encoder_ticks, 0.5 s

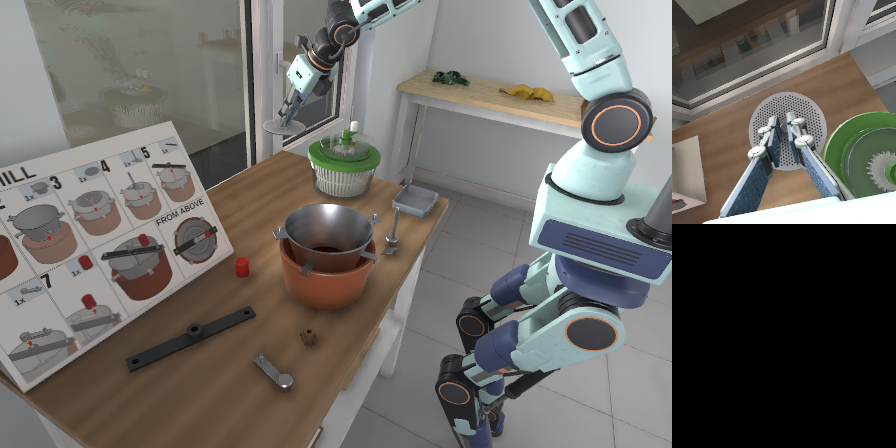R joints 6 39 23 87 130 -32 56, 727 73 219, 55 -9 -83, -17 -99 -1, 10. Torso joints 378. Base. Camera 176 896 547, 35 -76 -55, -88 -46 8
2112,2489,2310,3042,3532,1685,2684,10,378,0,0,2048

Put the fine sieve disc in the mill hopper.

2212,2371,2463,3206,3616,1747,2462,0,377,0,0,2048
